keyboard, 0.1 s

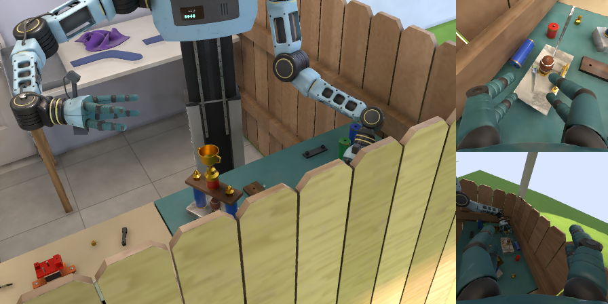R -269 538 843, 100 7 -2, 0 -35 -94, 112, tips 19 -66 131, 19 66 131, -19 66 131, -19 -66 131. L 280 935 964, -40 69 -61, -84 0 54, 50, tips 18 33 131, 19 -33 131, -19 -32 131, -19 33 131. Base. Camera 1035, -5 62 78, 100 8 0

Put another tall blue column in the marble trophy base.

L> r10
